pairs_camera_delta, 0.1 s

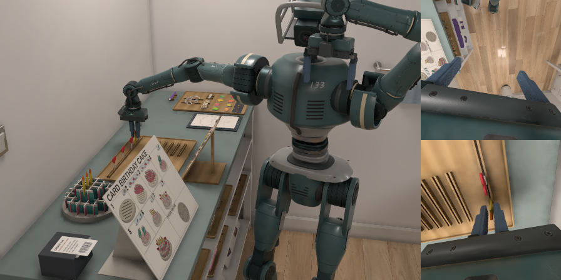R -325 -23 2329, 1 91 42, -97 -9 22, 13. L 317 -159 1447, 1 91 42, 85 21 -48, 110. Base. Camera 1001, -1 -91 -42

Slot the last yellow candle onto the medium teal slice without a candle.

R: position x=+0 y=+8 z=+4 rotation rx=+0.1 ry=-0.1 rz=+0.0 | L: position x=+0 y=+0 z=+0
